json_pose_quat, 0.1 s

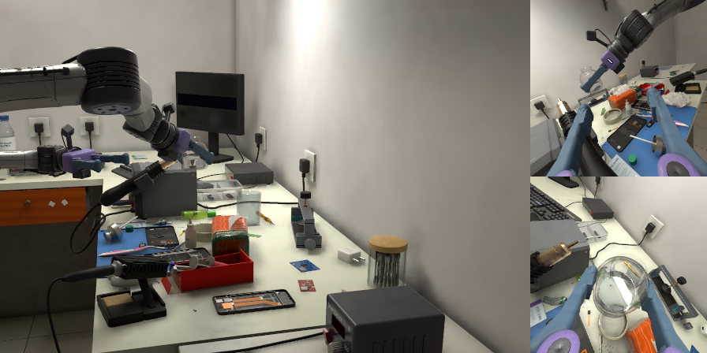R 690 -354 194, 86 -1 -51, 4 -100 8, 65. L 585 -173 179, 4 -100 5, -100 -4 0, 84. Camera -401 -1182 449, 85 49 -22, 50 -87 1
{"right": {"position": [0.690, -0.354, 0.194], "rotation": [0.026, 0.868, 0.038, 0.495], "gripper": 0.065}, "left": {"position": [0.585, -0.173, 0.179], "rotation": [0.502, 0.495, -0.479, 0.523], "gripper": 0.084}}

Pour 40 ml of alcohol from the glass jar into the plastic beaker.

{"right": {"position": [0.728, -0.402, 0.187], "rotation": [0.107, 0.862, 0.080, 0.489], "gripper": 0.055}, "left": {"position": [0.585, -0.173, 0.180], "rotation": [0.503, 0.495, -0.479, 0.522]}}
